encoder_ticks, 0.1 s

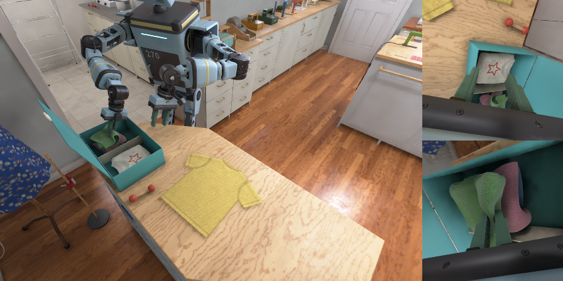R joints 103 -1 -116 71 71 -69 11, 570 2 103, 44 -16 -88, -83 30 -47, 10. L joints 101 59 -84 102 81 -73 -66, 542 307 246, 40 -14 -91, 85 -32 42, 45. Torso joints 503. Base. Camera 1063 804 818, -64 -31 -70, -44 90 0
3222,2034,731,2852,2858,1260,2169,10,3193,2718,1089,3206,2965,1221,1292,45,503,0,0,2048

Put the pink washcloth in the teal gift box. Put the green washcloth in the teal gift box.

3244,2026,698,2899,2813,1257,2242,7,3196,2719,1091,3208,2966,1219,1293,45,502,0,0,2048
